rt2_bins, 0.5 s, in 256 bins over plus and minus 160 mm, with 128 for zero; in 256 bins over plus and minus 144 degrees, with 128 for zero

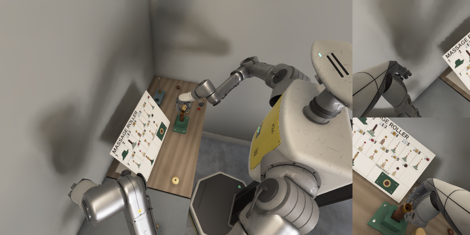R 514 -227 143, 1 3 -100, 99 17 1, 16, tips 15 31 134, 26 66 136, 7 61 134, -11 44 65. L 582 398 340, 0 0 -100, -100 0 0, 104, tips 9 10 133, 25 -112 135, 7 -113 135, -11 -113 131. Base. Camera 304 431 982, 21 -56 -80, -92 -40 4

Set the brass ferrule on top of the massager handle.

0 128 128 125 128 128 128 252 128 126 128 128 128 128 128 128 128 128 128 128 128 128 128 128 128 128 0 128 128 128 128 128 128 128 128 128 128 128 128 128 128 128
